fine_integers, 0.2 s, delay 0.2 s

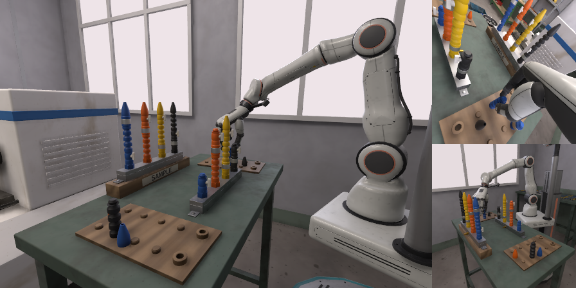R 561 166 900, 0 0 -100, 50 86 0, 6, tips 21 46 176, 23 84 178, 9 62 93, -14 58 83, -30 58 75. Base. Camera -70 804 1108, 73 -65 -20, -66 -75 1
56073,16584,89991,8161,30325,-61,611,2144,4563,17638,2284,8426,17781,914,6182,9340,-1372,5799,8296,-3030,5789,7476,0,0,0

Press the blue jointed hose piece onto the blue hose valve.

56300,17331,92759,8159,30325,-58,0,2317,6246,17161,2517,6845,17252,917,6344,8969,-1466,5980,7976,-3036,5891,7257,8,-1,0
